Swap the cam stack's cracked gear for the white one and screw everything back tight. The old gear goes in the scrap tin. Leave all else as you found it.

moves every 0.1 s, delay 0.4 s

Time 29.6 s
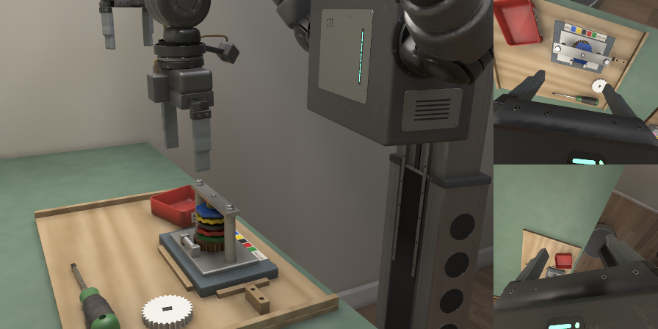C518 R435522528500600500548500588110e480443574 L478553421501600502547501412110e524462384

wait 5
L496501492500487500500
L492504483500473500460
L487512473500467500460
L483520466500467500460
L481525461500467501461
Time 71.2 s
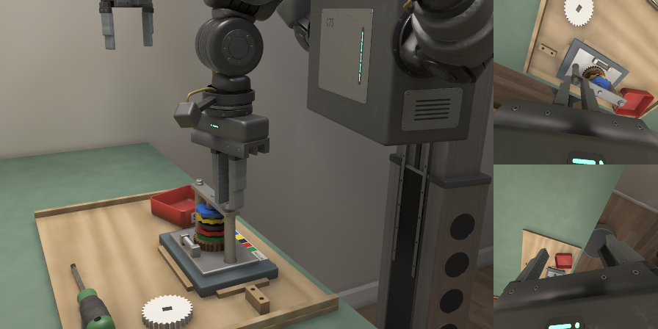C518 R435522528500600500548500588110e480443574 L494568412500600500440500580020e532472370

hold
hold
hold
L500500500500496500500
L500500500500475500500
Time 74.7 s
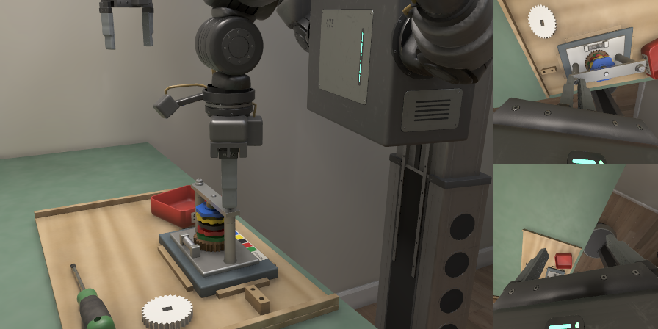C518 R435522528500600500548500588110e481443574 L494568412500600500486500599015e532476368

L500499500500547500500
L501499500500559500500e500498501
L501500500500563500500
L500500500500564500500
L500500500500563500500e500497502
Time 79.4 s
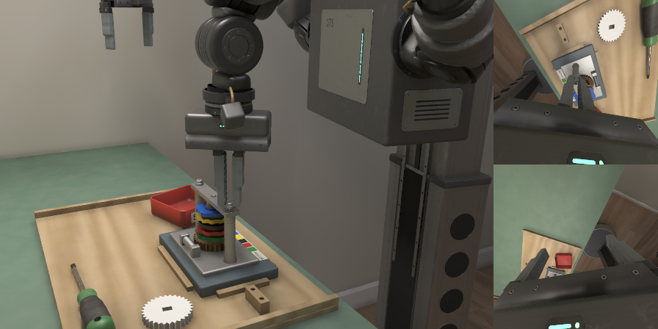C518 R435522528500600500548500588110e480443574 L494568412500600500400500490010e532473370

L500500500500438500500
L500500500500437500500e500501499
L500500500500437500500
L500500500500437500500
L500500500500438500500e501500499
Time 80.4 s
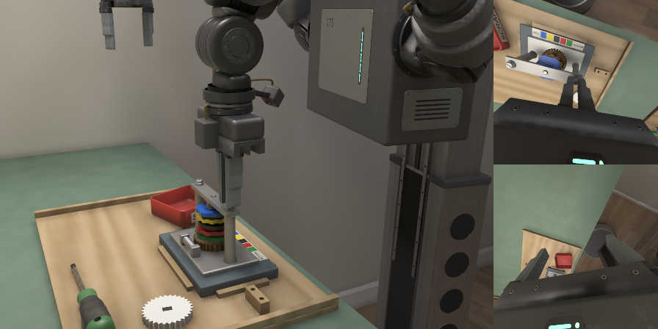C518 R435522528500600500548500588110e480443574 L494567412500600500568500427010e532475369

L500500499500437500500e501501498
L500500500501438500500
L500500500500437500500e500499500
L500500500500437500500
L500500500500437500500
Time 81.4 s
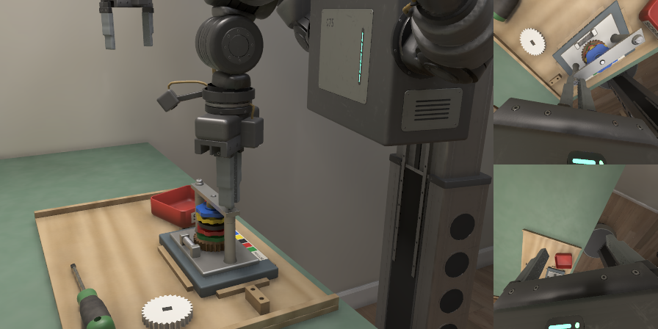C518 R435522528500600500548500588110e480443574 L494567412500600500517500599010e531477368

hold
hold
L500500500
L500499500
L500493500
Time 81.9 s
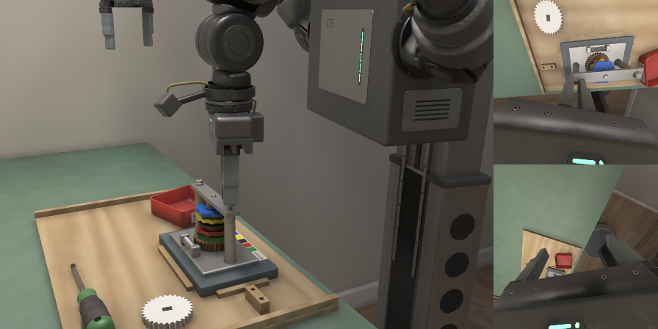C518 R435522528500600500548500588110e480443574 L494567412500600500483500599010e532476368

L501488498500502500500
L507493488500512500500
L513503477500523500500
L517520468500529500500
L517534466500531500500e521525478
L514540474500530500500e513525484
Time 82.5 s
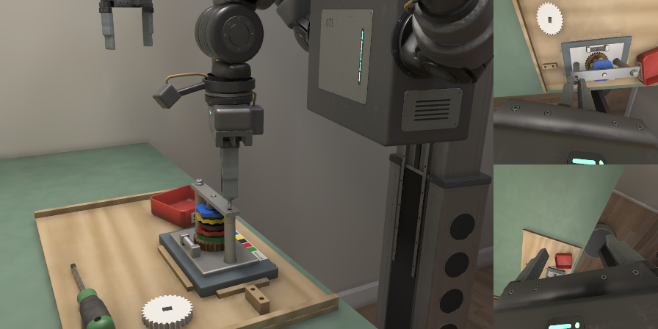C518 R435522528500600500548500588110e480443574 L495563410500600499490501599010e534475367

L508537484500531500500
L504527493500531500500
L501518498500529500500
L500509500500518501500
hold
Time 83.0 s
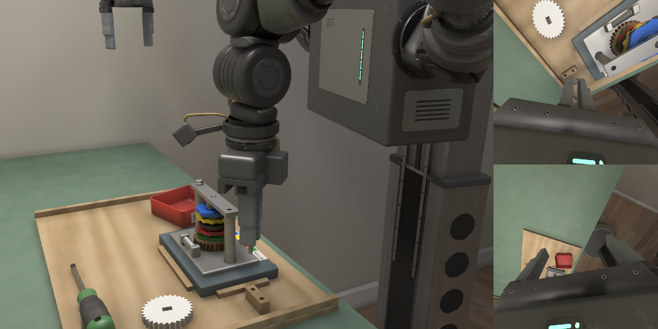C518 R435522528500600500548500588110e480443574 L502579396500600500542500591010e543486358

L501499500500501500500
hold
hold
hold
L500500500
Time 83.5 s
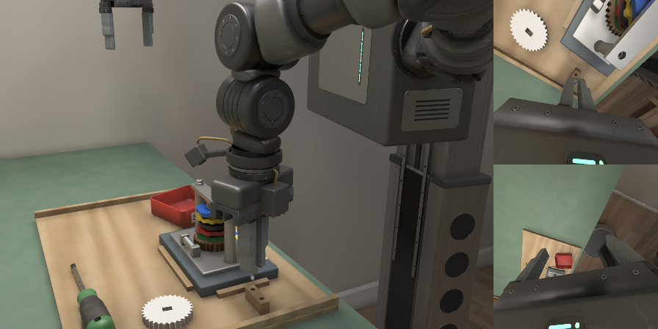C518 R435522528500600500548500588110e480443574 L503584396500600500565500576010e543489357

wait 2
L500501500
L499503501
L499507501
L500510500
L501511500
L500511500
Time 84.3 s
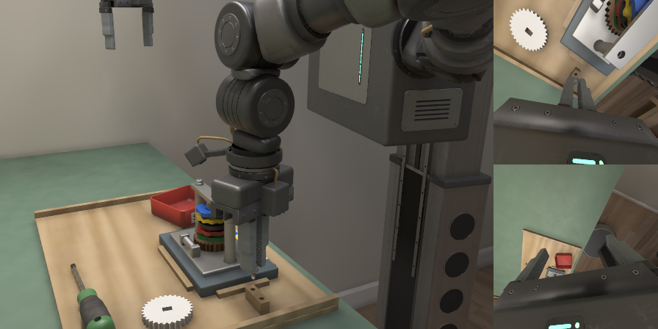C518 R435522528500600500548500588110e480443574 L503584396500600500565500576010e542490357

hold
L500502500
hold
hold
L500503500
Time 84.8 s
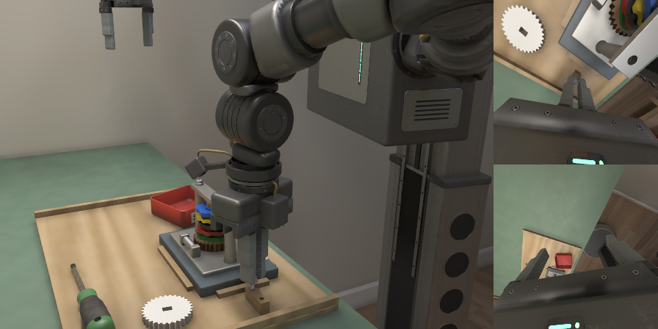C518 R435522528500600500548500588110e480443574 L503589396500600500565500576010e541493357

L500507500500500500512
hold
L500502500
hold
hold
L500497500
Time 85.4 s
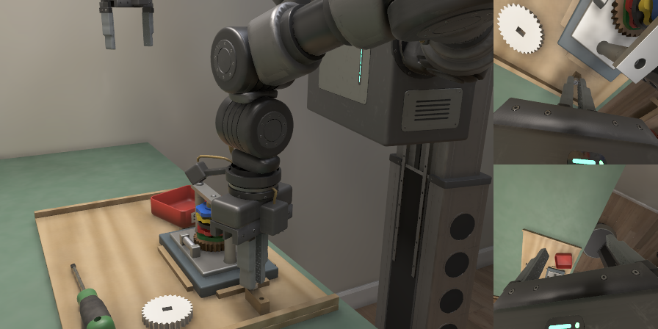C518 R435522528500600500548500588110e480443574 L503591396500600500565500576019e541494357

L500494500
L500492500e501491502
L500491500500503500500
L500483501500517500500
L500476502500534500500
L499472503499548500500
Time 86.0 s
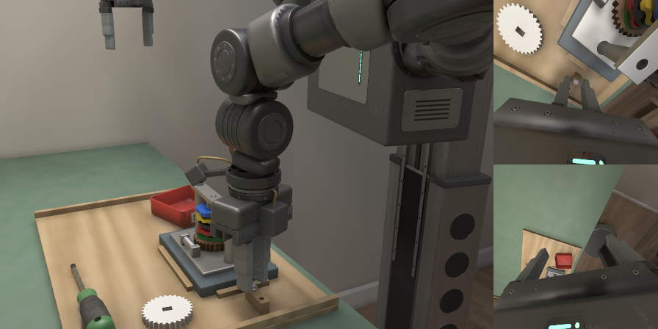C518 R435522528500600500548500588110e480443574 L503590396500600500565500576022e541492357

L498471504499555500500e503480505
L497471506500557500500e502479507
L496472508500558500500e502478507
L495474510500558500500
L494474511500558500500
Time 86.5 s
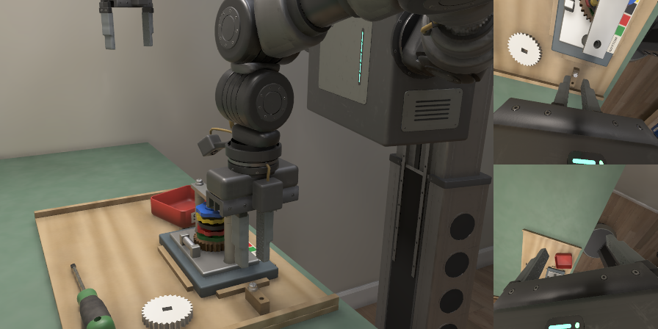C518 R435522528500600500548500588110e480443574 L502579397500600500594500534022e543485358

L493476514500558500500
L492478516500558500500e492481514
L491480519499558500500
L490482521499558500500
L488485522500558500500
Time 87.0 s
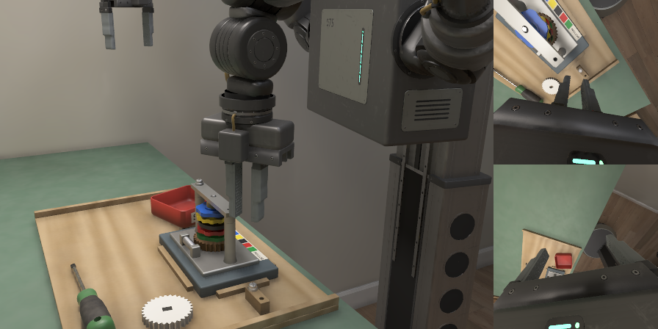C518 R435522528500600500548500588110e480443574 L500565401500600500578501437022e542475363

L487488523500558500500e485487518
L487492524500558500500e483487520
L488495525500558500500e482489520
L487498526500558500500e481493520
L487500526500558500500e480495520
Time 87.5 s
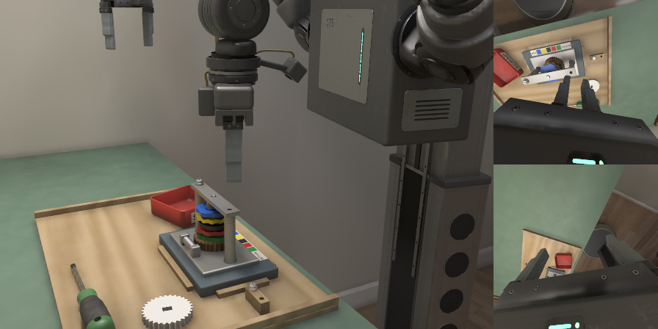C518 R435522528500600500548500588110e480443574 L494556412500600500486500401022e535467371

L487504526500558500500e479497521
L487507525500558500500e479499520
L488512524500559500500e479503520
L489514521500558500500e480504519
L490519518500558500500e481507517
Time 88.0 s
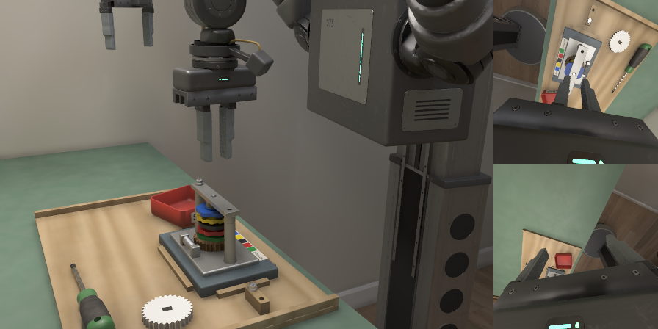C518 R435522528500600500548500588110e480443574 L488554425500600500408499462022e525463382

L492521515500556500500e482509515
L495520510500548500500e487509509
L498515504500537500500e492507505
L500508501500522500500
hold
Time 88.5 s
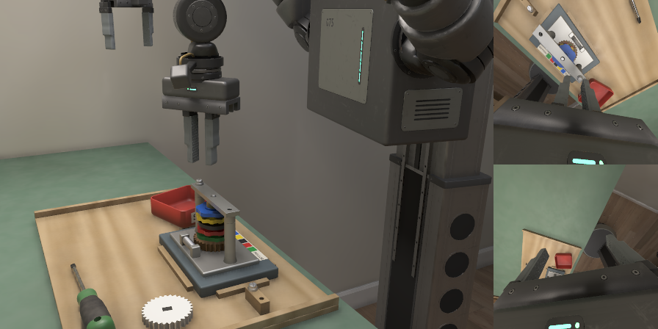C518 R435522528500600500548500588110e480443574 L482562436500600500420500560022e515466392

hold
hold
L500500500
hold
hold
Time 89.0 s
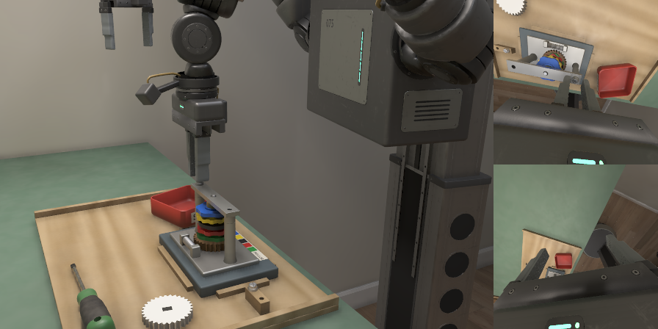C518 R435522528500600500548500588110e481443574 L481567438500600500455500589022e512468393

L500503500500504500500
L500505500500507500478
L500504500
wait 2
L500500501501496500500
L500500501501475500500
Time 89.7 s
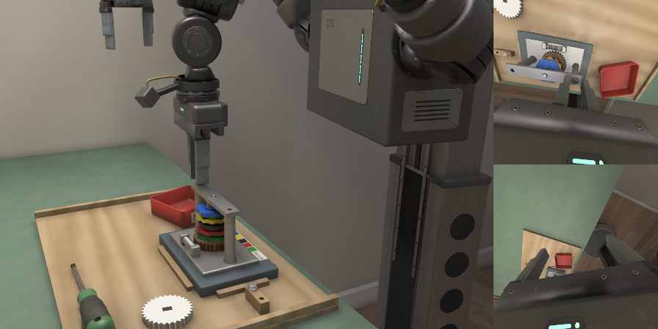C518 R435522528500600500548500588110e481443574 L481568437500600499460500592010e512469393

L500500501500453500500
L500500500500440500500e499504497
L500500501500437500500
L500500501500436500500
L500500501500437501500e499505496
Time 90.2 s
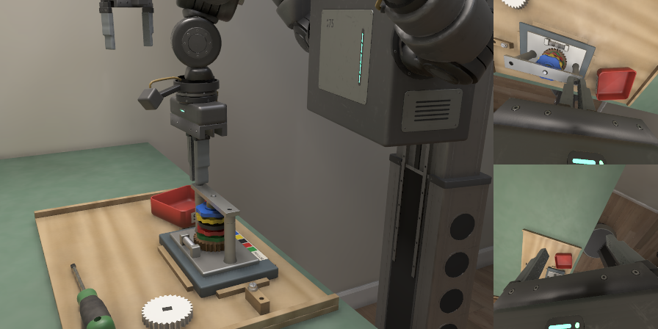C518 R435522528500600500548500588110e481443574 L481568437500600500432500574009e512470392

L500500501501437501500
L500500501500436500500
L500500501500437500500e499504498
L500500501500438500500
L500500501500437500500
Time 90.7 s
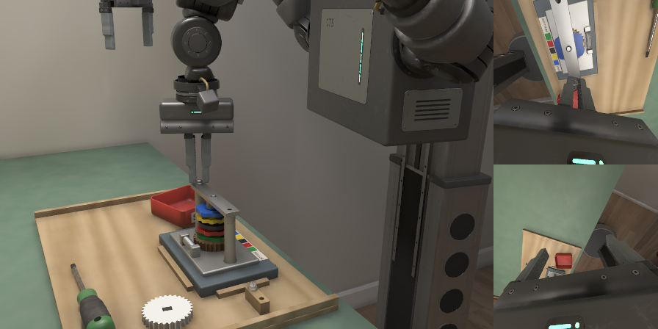C518 R435522528500600500548500588110e480443574 L481568437500600500404500471009e511472391

L500500500500436500500e500505496
L500500500500436501500
L500500500500437501500
L500500500500437500500e499504498
L500500500501437500500
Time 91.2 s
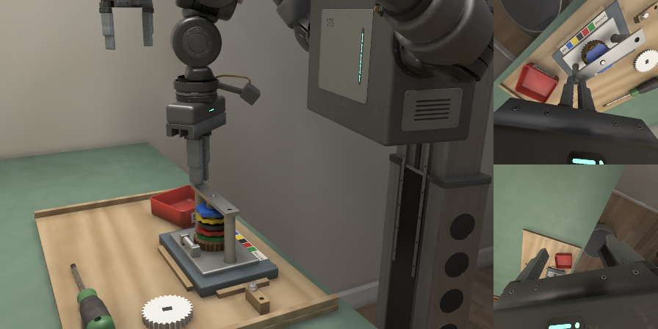C518 R435522528500600500548500588110e480443574 L481568437500600500484500401009e511475389

L500500500500437500500
L500500500500437500500e499504499
L500500500500437500500e501495503
L500500500500436500500e502492503
L500500500500437500500
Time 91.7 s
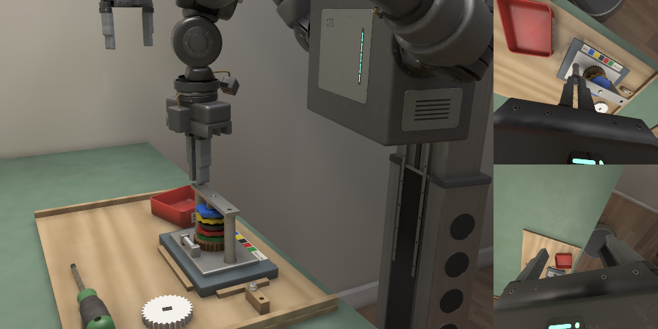C518 R435522528500600500548500588110e480443574 L481568438500600500582500443009e510478388

L500500500500436500500e499502499
L500500500500436500500
L500500500500437500500
L500500500500437500500e499505498
L500500500500441500511
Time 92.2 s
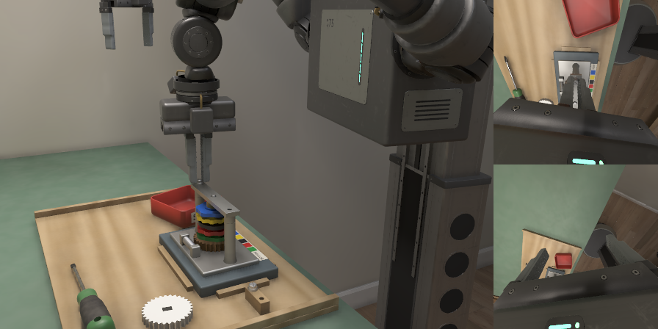C518 R435522528500600500548500588110e480443574 L481568438500600500587500549009e510477388

L500500500500462500500
L500500500500485500500
hold
L501500500500504500500
L501500500500525500500
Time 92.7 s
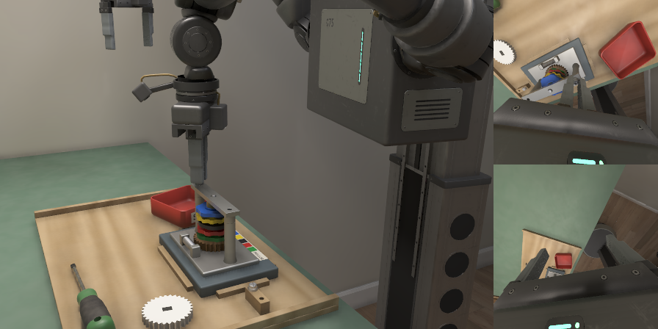C518 R435522528500600500548500588110e480443574 L481568438500600500507500600016e510479388

L500500500500548500500e502494501
L500500500500560500500
L500500501500563500500
L500500500500563500500e501494502
L500500500500563500500
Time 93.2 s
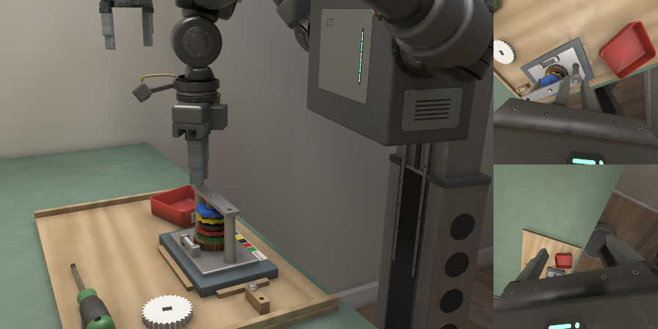C518 R435522528500600500548500588110e480443574 L481568437500600500537500593020e510479388

L500500500500564500500
L501500500500563500500e502495502
L500499500500563500500
L500499500500563500500
L500500500500563500500e501494503
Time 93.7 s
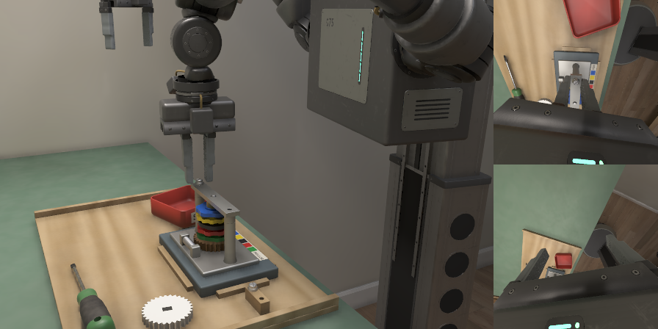C518 R435522528500600500548500588110e480443574 L481568438500600500600500507020e510476389

L500500500500563500500
L500500501500563500500
L501500500500563500500e501494503
L500500500500563500500
L500499500500563500500
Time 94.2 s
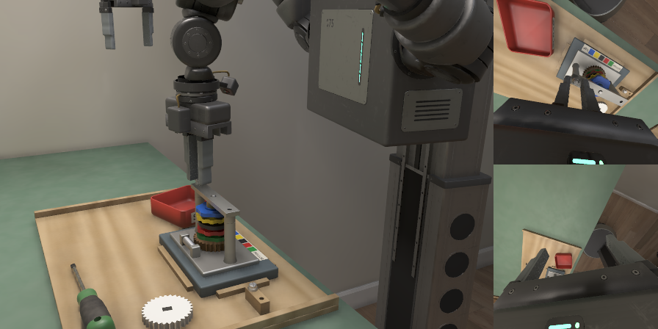C518 R435522528500600500548500588110e481443574 L481568438500600500550500413020e511473390

L500500500500564500500e502494503
L500500500500563500500
L500500500500563500500
L501500500500563500500e502494501
L500500500500563500500
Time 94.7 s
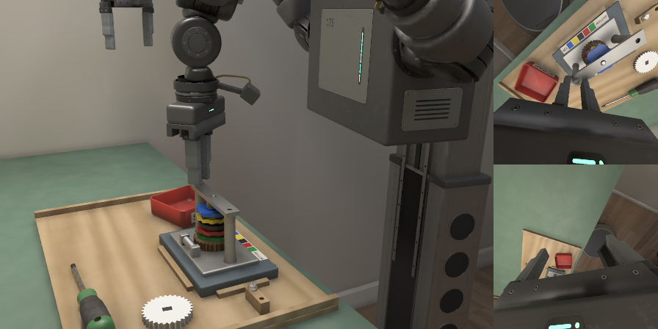C518 R435522528500600500548500588110e480443574 L481568438500600500444500417020e511471392

L500499500500563500500
L500499500500563500500e502494504
L500500500500564500500
L500500500500563500500
L500500500500559500500e501494504
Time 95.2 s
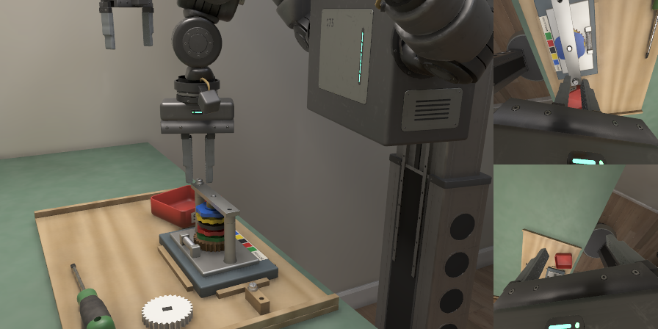C518 R435522528500600500548500588110e480443574 L481568438500600500401500514020e512468393

L500500500500538500500
L500500500500516500500
hold
hold
L500500500500500500480
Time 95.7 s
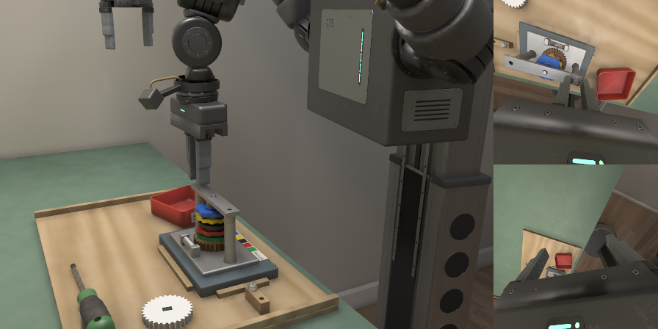C518 R435522528500600500548500588110e480443574 L481568438500600500458500591020e513465395

hold
hold
hold
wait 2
L501500500500495500500
L501499500500475500500
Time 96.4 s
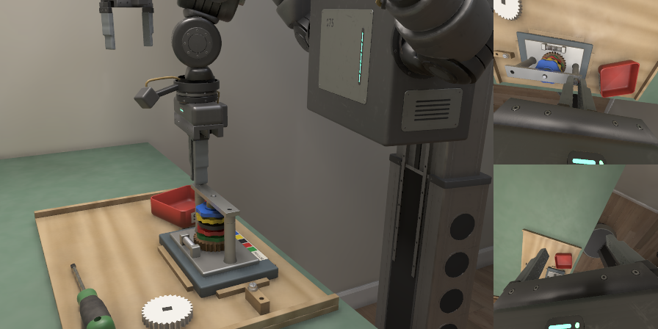C518 R435522528500600500548500588110e480443574 L481568437500600500461500592010e513465395

L501499500500452500500
L500499501500440500500e499504497
L500499501500437500500
L500499501500437500500
L500499501501437500500e500504496
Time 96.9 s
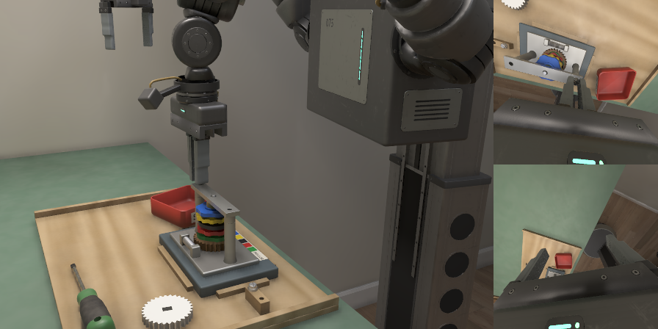C518 R434522528500600500548500588110e480443574 L481568437500600500433500574010e512466394

L500499501501437500500
L500499501500437500500
L500499501500437500500
L500499501500437501500e500504497
L500499501500436501500
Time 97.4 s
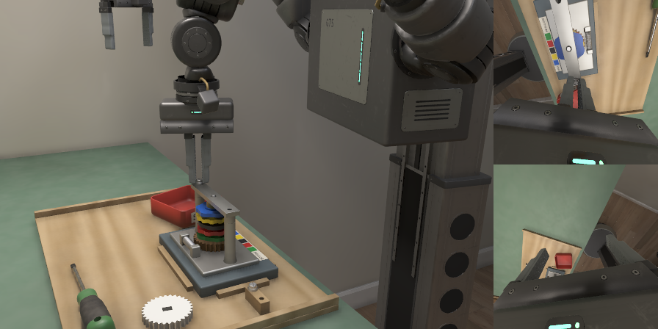C518 R435522528500600500548500588110e480443574 L481568437500600500404500471010e512469393

L500499501500437500500
L500499500500436500500e499504497
L500499500500436500500
L500499500500437500500
L500499500500437500500e499504499
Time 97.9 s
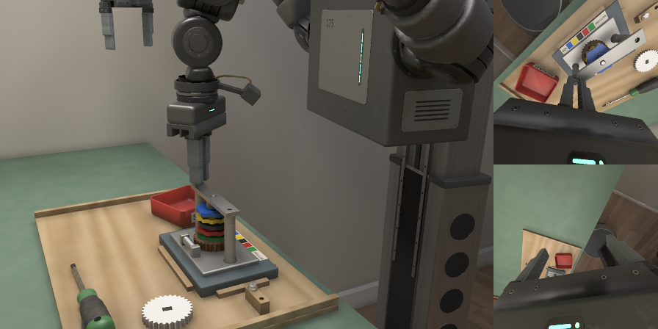C518 R435522528500600500548500588110e481443574 L481568437500600500484500401010e511472391

L500499500500437500500
L500499500500437500500
L500499500500437500500e499504498
L500499500500436500500
L500499500500437500500
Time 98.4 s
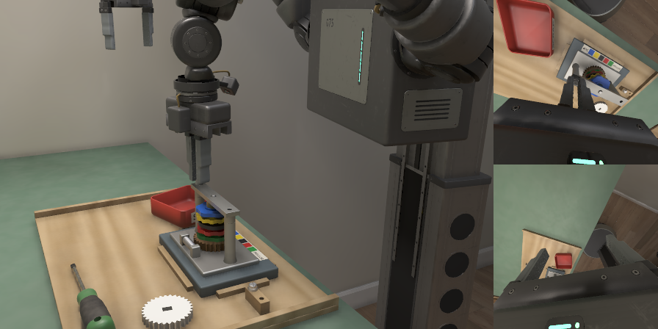C518 R435522528500600500548500588110e480443574 L481568438500600500582500443010e511474389

L500499500500436500500e500503499
L500499500500437500500
L500500500500437500500
L500500500500437500500e499504498
L500499500500441500510
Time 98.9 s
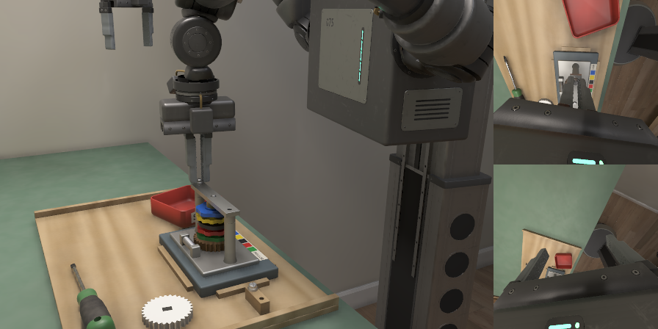C518 R435522528500600500548500588110e480443574 L481568438500600500587500549010e510477388

L500500500500462500500
L500500500500484500500
L501500500
L501500500500504500500
L501500500500525500500
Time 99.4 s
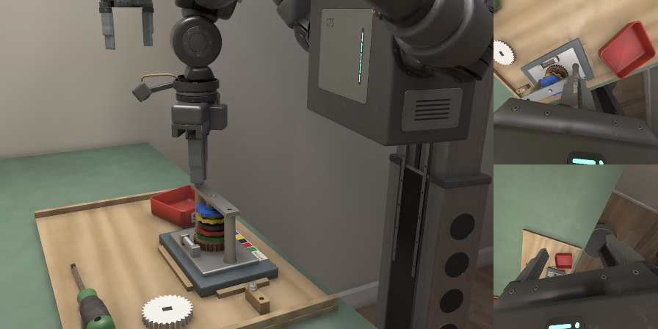C518 R435522528500600500548500588110e480443574 L481568438500600500507500600018e510479387

L500500500500548500500e501495502
L500500500500560500500
L500499501500563500500
L500499500500563500500e501494503
L500500500500564500500
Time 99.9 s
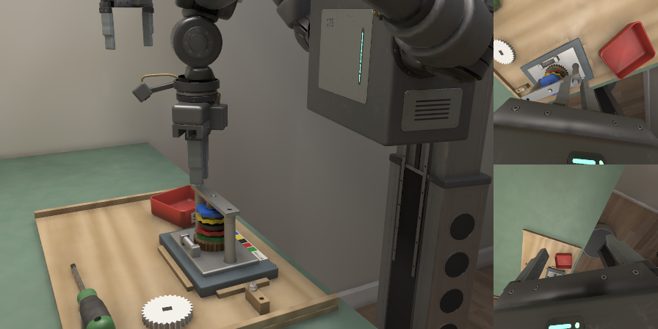C518 R435522528500600500548500588110e480443574 L481568437500600500537500593020e510479387

L500500500500564500500
L501500500500563501500e502494502
L500499500500563501500
L500499500500563500500
L500500500499564500500e501494503
